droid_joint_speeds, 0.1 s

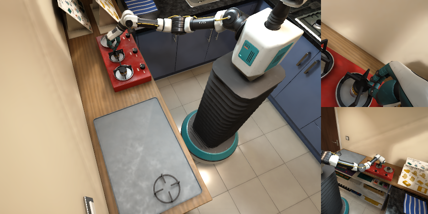R joints 36 52 57 58 -59 -17, 528 -651 1038, 17 5 -98, 97 -19 16, 0, tips 15 40 123, 24 54 126, 6 55 125, -10 43 56, -22 42 51. Torso joints 442. Base. Camera 786 341 1975, -26 -41 -87, -84 53 0

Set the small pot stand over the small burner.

[0.00, 0.00, 0.00, 0.00, 0.00, 0.00, 0.99, 0.000, -0.013, 0.001, -0.009, 0.022, 0.000, 0.002, 0.031, 0.001, 0.000, 0.000, 0.000, 0.000, 0.000, 0.000, 0.000, 0.000, 0.000, 0.00]
